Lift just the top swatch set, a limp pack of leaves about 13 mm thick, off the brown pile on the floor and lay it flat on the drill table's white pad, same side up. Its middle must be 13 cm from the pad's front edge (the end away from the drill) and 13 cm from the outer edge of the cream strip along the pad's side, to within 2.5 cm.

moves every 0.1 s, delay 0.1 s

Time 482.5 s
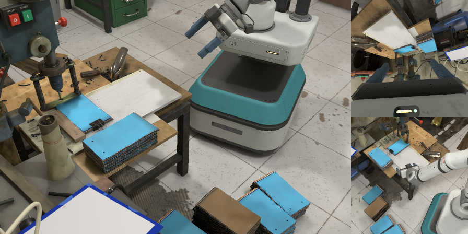C540 R517637500427565479528501404110e574527570

hold
R501503498500501499500
R503507494499502497500
R506517486498504494500
R510526478498507490500
R514535470497509486500
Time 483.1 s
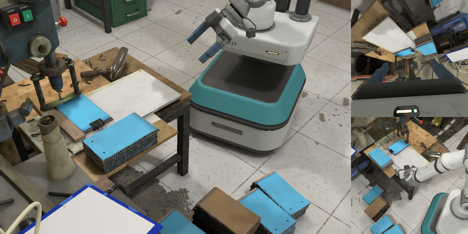C540 R518642497430569481524498403110e574528566

R516539467496510485500
R516541466496511484500
R517541465496511484500
R517541465496511484500
R517541466495510484500
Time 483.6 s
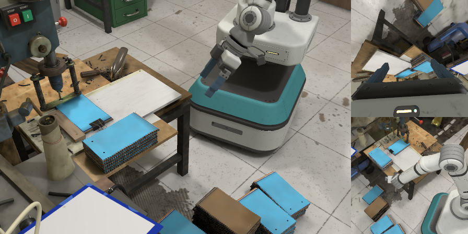C540 R528664478450586489501487401110e569540541

R516542467495510483500
R515542468495510483500
R515544469495511484500
R515544471494510484500
R514545472494510484500
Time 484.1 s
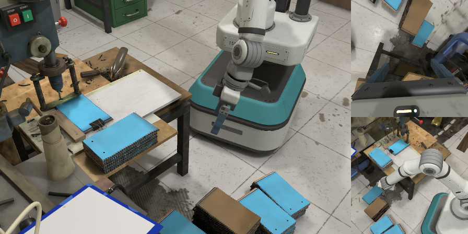C540 R536687462474596488478482404110e564555523

R513546473494510484500
R513547475494511484500
R513547476493511484500
R512548477493510484500
R511549478493510485500
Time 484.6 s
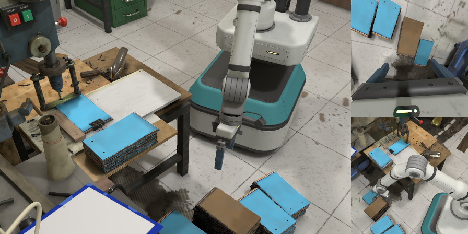C540 R542709450495598481457481412110e558571512

R510549480493510485500
R510548481492510485500
R509547482492510485500
R509544483493509486500
R507536486494507489500
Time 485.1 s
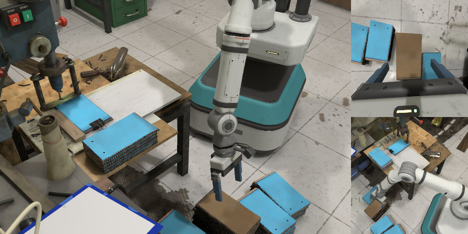C540 R546734440516594469437485423110e552594503

R505524490495505492500
R503512494497503495500
hold
R500501499
hold
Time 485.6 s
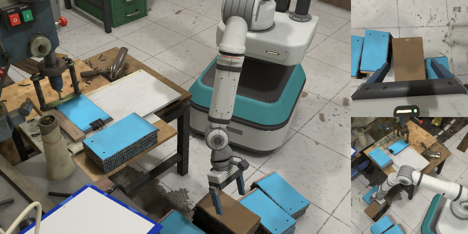C540 R548743437523590463431488428110e549607501

hold
R501504501
R501510501
R501515500
R500516499
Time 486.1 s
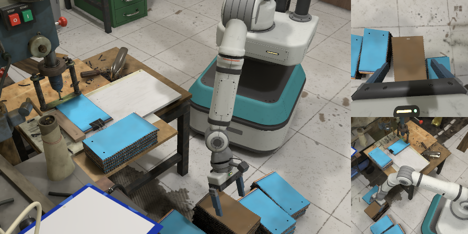C540 R548747437523590463431488428110e549611500

R498514498
R497510498501500499500
R496506496502500498500
R495504495502500498500
R496504496503500497500
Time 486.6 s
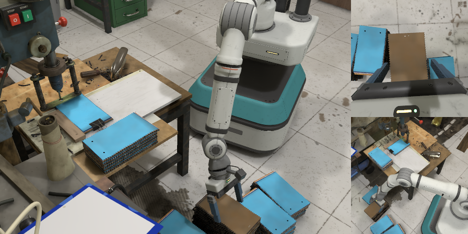C540 R547752435525590465431491428110e548617500

R497506498504500496500
R499507499504500496500
R499507500504500496500
hold
R500502500
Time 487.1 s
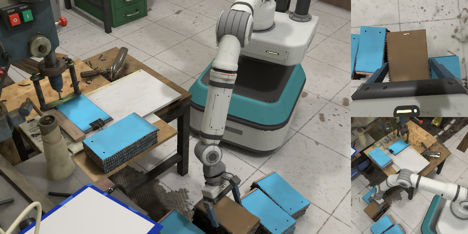C540 R546754435531591471431500428110e546623501

hold
R500501500500500501497
hold
hold
R500501499500500500497
hold
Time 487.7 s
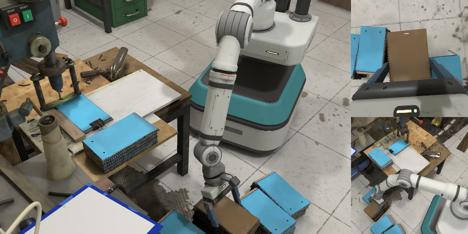C540 R546754435531591471431501428106e546623500

hold
hold
hold
R501494500
R501485501
R500472502
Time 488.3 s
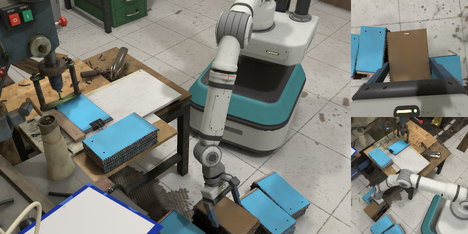C540 R546753435531591471431501428106e546621500

R499462506
R498454514
R498451522
R498450527
R497450530
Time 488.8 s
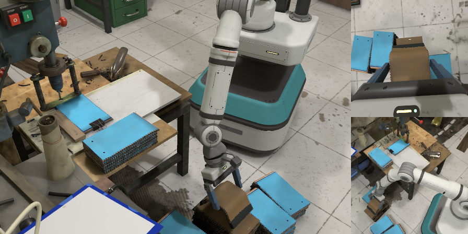C540 R545732441531591471431500428106e545596505

R496450531
R495450531
R493451531500500500500
R490452531
R487452531500501500500
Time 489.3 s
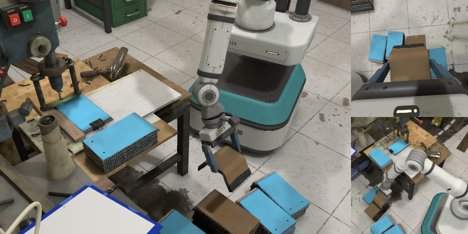C540 R543707456530591471431500428106e544570518

R483453531
R480454531500501500500
R477456530501502500500
R473458530
R469461530500502500500
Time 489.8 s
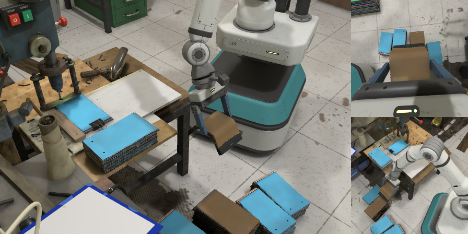C540 R533684472529591470429500430106e543551536

R464466531500502500500
R460470531
R456478530501501500500
R453484530
R451491528500501500500
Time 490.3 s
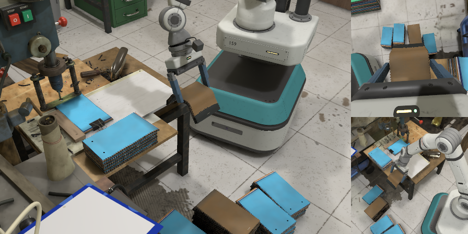C540 R514669487529591469427500432106e537544551

R449495528
R448500526
R448503526
R449505525
R452506524
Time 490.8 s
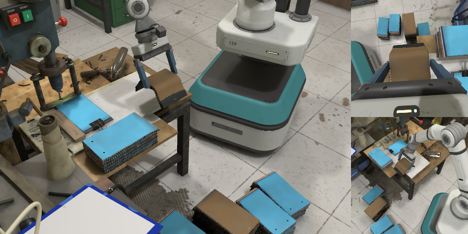C540 R487668501529590469427500432106e524550558

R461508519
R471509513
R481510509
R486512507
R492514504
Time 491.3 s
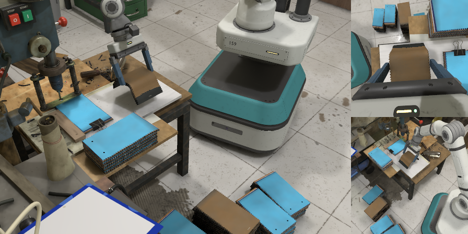C540 R471673509529590469427500432106e515557560

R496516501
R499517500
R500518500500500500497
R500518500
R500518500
